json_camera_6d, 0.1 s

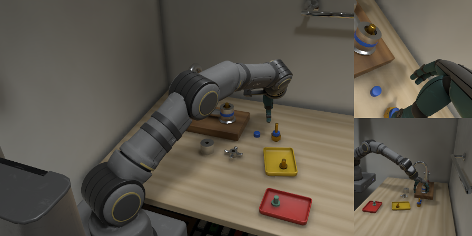R 287 -18 1215, 9 83 55, 18 -55 81, 64, tips 12 0 105, 18 77 106, 3 78 105. Base. Camera 763, -8 -84 -54
{"arm": {"position": [0.287, -0.018, 1.215], "rotation": [-0.980, -0.028, 0.195, 0.177, -0.553, 0.814], "gripper": 0.064, "thumb": [0.012, 0.000, 0.105], "index": [0.018, 0.077, 0.106], "middle": [0.003, 0.078, 0.105]}, "base": [0.000, 0.000, 0.000]}

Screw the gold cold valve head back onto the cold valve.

{"arm": {"position": [0.311, 0.001, 1.209], "rotation": [-0.969, -0.053, 0.240, 0.229, -0.545, 0.807], "gripper": 0.065, "thumb": [0.012, 0.000, 0.105], "index": [0.018, 0.077, 0.106], "middle": [0.004, 0.078, 0.105]}, "base": [0.000, 0.000, 0.000]}
